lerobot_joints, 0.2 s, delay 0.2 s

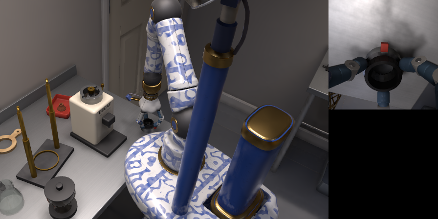R joints 23 39 -5 131 14 10 50, 352 -157 38, 0 -1 -100, -2 -100 1, 48, tips 0 -32 146, 28 16 147, -27 16 147. Torso joints 582. Base. Camera -325 655 1073, 44 -60 -67, -74 -67 11
{"j1.pos": 23.0, "j2.pos": 38.9, "j3.pos": -5.1, "j4.pos": 131.3, "j5.pos": 14.0, "j6.pos": 10.0, "j7.pos": 50.2, "grip.pos": 34, "thumb_x.pos": 0.0, "thumb_y.pos": -32.1, "thumb_z.pos": 146.4, "index_x.pos": 27.8, "index_y.pos": 16.3, "index_z.pos": 146.6, "middle_x.pos": -27.4, "middle_y.pos": 16.2, "middle_z.pos": 146.8, "t1.pos": 581.5, "forward.pos": 0.0, "left.pos": 0.0, "turn_left.pos": 0.0}

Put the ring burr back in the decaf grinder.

{"j1.pos": 23.0, "j2.pos": 38.9, "j3.pos": -5.1, "j4.pos": 131.3, "j5.pos": 14.0, "j6.pos": 10.0, "j7.pos": 50.2, "grip.pos": 19, "thumb_x.pos": 0.0, "thumb_y.pos": -19.1, "thumb_z.pos": 142.6, "index_x.pos": 12.1, "index_y.pos": 7.6, "index_z.pos": 140.9, "middle_x.pos": -11.7, "middle_y.pos": 6.7, "middle_z.pos": 141.1, "t1.pos": 581.5, "forward.pos": 0.0, "left.pos": 0.0, "turn_left.pos": 0.0}
